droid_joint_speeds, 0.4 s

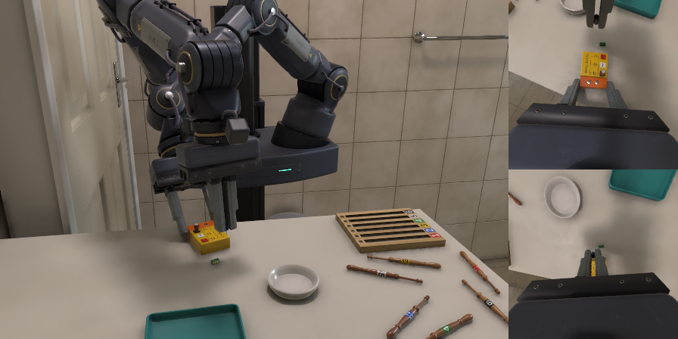R joints 3 50 18 63 -36 67 7, 631 -174 66, 13 3 -99, 25 -97 0, 7. L joints -60 75 -17 63 -44 51 94, 536 -203 19, 62 16 -77, 25 -97 0, 49. Torso joints 501. Camera 1206 -264 357, -92 21 -34, 23 97 -1

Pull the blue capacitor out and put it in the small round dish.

[-0.12, 0.08, -0.07, 0.10, -0.20, -0.80, 0.27, 1.00, 0.00, 0.00, 0.00, 0.00, 0.00, 0.00, 0.00, 0.64, 0.000]
